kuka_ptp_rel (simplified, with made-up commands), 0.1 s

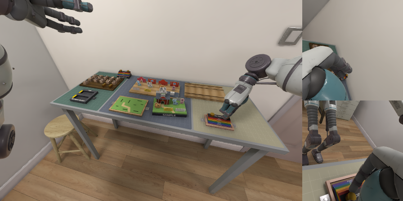R joints 133 55 -106 86 132 -88 -100, 700 -318 48, -1 -2 -100, -60 80 -1, 6, tips 21 39 153, 24 76 154, 9 54 86. L joints 87 48 -1 136 48 -104 133, 658 300 446, 76 -62 -21, -54 -77 33, 119, tips 21 14 152, 30 -130 154, 6 -130 154. Torso joints 332. Base. Camera 250 12 454, 78 11 -62, 14 -99 0

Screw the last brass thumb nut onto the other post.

R: PTP_REL {A1 0.50, A2 2.73, A3 -0.57, A4 3.15, A5 -1.57, A6 7.16, A7 9.86}
R: GRIP(0.0)
L: PTP_REL {A1 -0.54, A2 0.03, A3 0.16, A4 0.15, A5 -0.11, A6 0.19, A7 -0.02}
SET_torso({t1 2.4})
